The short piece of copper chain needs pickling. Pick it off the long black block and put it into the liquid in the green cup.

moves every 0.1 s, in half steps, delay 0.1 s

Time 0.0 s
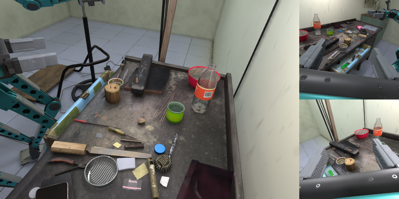C539 R442553360580507560560499420094e331570348 L436555495534507406406507466094e349564523

hold
R509504508496498502500
R524510521492492503500
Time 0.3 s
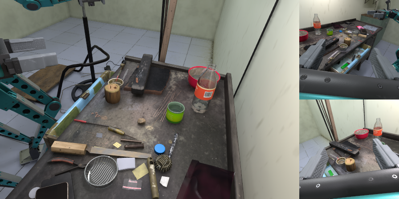C539 R443554360579508561561498421094e331570346 L436555495534507406406507466094e349564523

R544518537484486509500
R562526551474478514500
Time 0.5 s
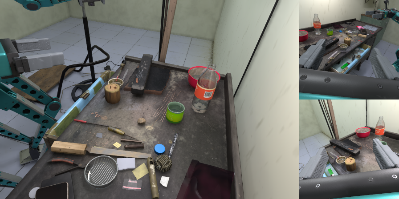C539 R447556365576514564565496424094e336571339 L436555495534507406406507466094e349564523

R568532559467472516500
R568536559463470518490
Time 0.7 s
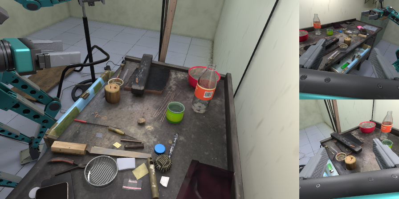C539 R455559371567526569573490433094e349571326 L436555495534507406406507466094e349564523

R564536558461468519500
R561536555461468519481
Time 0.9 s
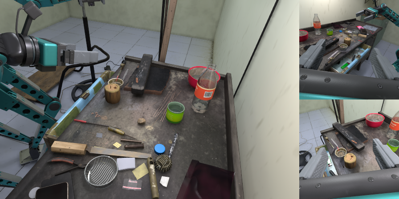C539 R462563378556540572582487444088e366567316 L436555495534507406406507466094e349564523

R561536552461468519500
R557538551461468519486
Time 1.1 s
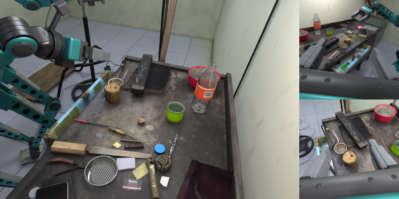C539 R468567384544554571589485456075e384561309 L436555495534507406406507466094e349564523

R549534541464472516500
R537526528472478513500
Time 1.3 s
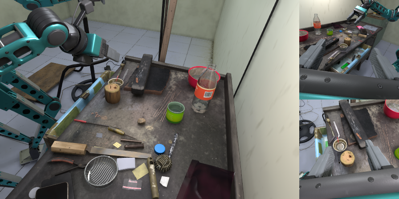C539 R473571389533566567594485469065e400552306 L436555495534507406406507466094e348564523

R528520523479482511500
R527520524482484508500
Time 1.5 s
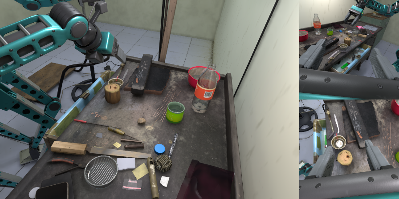C539 R476573392525573564596487477065e410544306 L436555495534507406406507466094e348564523

R528520520482486508490e566462519
R526520516482488508500e556504534
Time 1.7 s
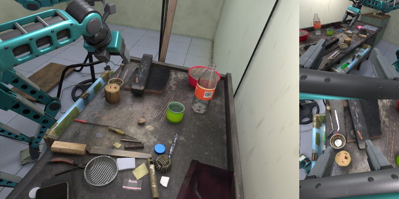C539 R479575394521577560597488481061e414540307 L436555495534507406406507466094e348564523

R524520519485488508500e546538547
R524520521485488508500e543548554
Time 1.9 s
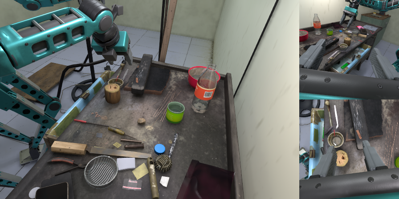C539 R482578396515582555599490488055e423543314 L436555495534507406406507466094e349564523

R524520521485486508491e541548562
R531532528481484510500e551542575
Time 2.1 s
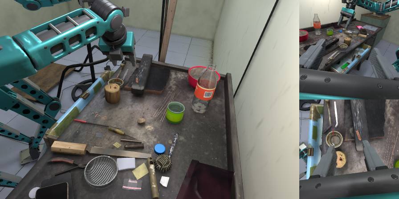C539 R485580398510586551600493494047e427548321 L436555495534507406406507466094e349564523

R543552539475478513490e565532599
R542558540477480511500e556522596
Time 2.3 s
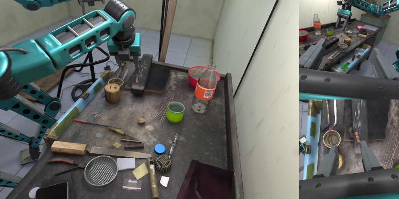C539 R488584401504589545600496500042e430551325 L436555495534507406406507466094e349564523

R530554532485488505500
R518546522493494502500
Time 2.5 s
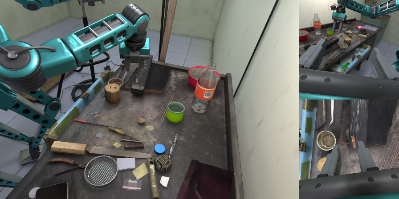C539 R493592406497593537600500508037e438554340 L436555495534507406406507466094e349564523

R511536512
R505522507
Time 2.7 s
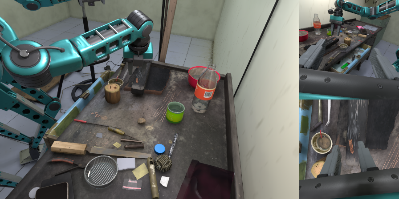C539 R494596408496593536600501509037e439555343 L436555495534507406406507466094e349564523

hold
hold
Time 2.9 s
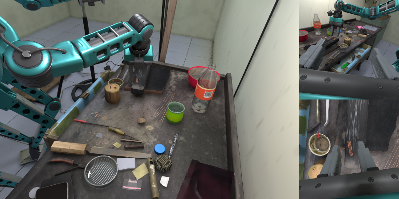C539 R494597408496593536600500509037e439555343 L436555495534507406406507466094e349564523

R501500499500500500482
R501502499
R500506500
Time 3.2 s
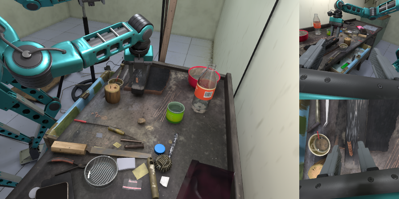C539 R494597408496593536600500509037e439555343 L436555495534507406406507466094e349564523

R500510500500502497500
R499510499
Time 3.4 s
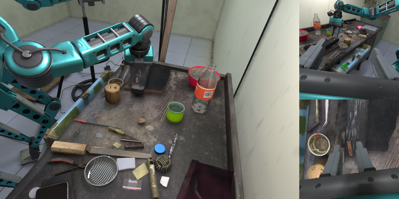C539 R494598408496593536600501509026e439555343 L436555495534507406406507466094e349564523

R500508497500500500500
R501508499
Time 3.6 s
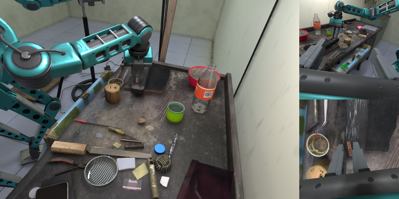C539 R494599408498593536600499508019e438556342 L436555495534507406406507466094e349564523

R500510500
R500510500
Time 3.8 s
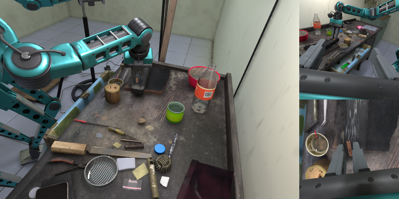C539 R494600408497593536600500508019e438556343 L436555495534507406406507466094e349564523

R500508500
R500506500
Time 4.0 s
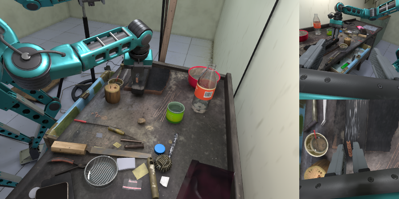C539 R494601408497593536600500508019e438556343 L436555495534507406406507466094e349564523

R500506500
R500506500
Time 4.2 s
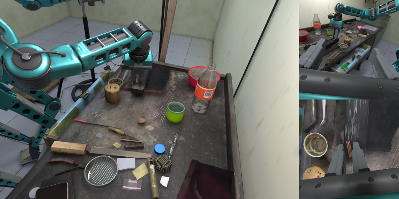C539 R494602408497593536600500508019e438557343 L436555495534507406406507466094e349564523

R500506500
R500508500
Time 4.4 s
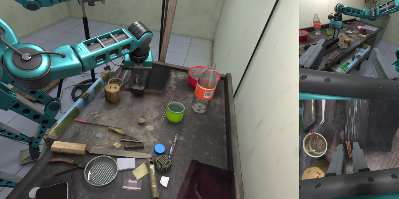C539 R494602408497593536600500508019e438557343 L436555495534507406406507466094e349564523

R500510500
R500500500
hold
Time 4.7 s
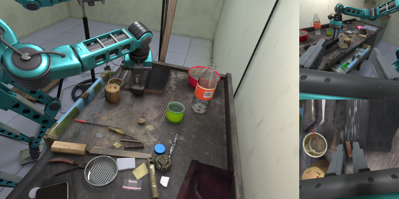C539 R494602408497593536600500508018e438557343 L436555495534507406406507466094e349564523

hold
hold
hold
